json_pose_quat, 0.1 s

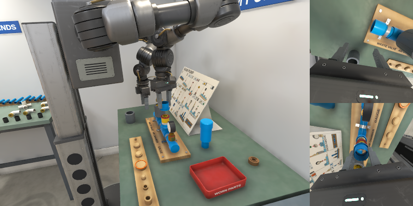R 310 -113 184, 0 0 -100, -96 -29 0, 39. L 268 113 102, 0 0 -100, -1 -100 0, 74. Base. Camera 67 -794 491, 26 89 -38, 95 -30 -6
{"right": {"position": [0.310, -0.113, 0.184], "rotation": [0.001, 0.803, -0.596, -0.001], "gripper": 0.039}, "left": {"position": [0.268, 0.113, 0.102], "rotation": [0.002, -1.000, 0.003, 0.002], "gripper": 0.074}, "base": [0.000, 0.000, 0.000]}

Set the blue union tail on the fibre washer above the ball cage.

{"right": {"position": [0.318, -0.113, 0.185], "gripper": 0.036}, "left": {"position": [0.277, 0.114, 0.103], "rotation": [0.002, -1.000, 0.003, 0.001]}, "base": [-0.006, 0.000, -0.005]}
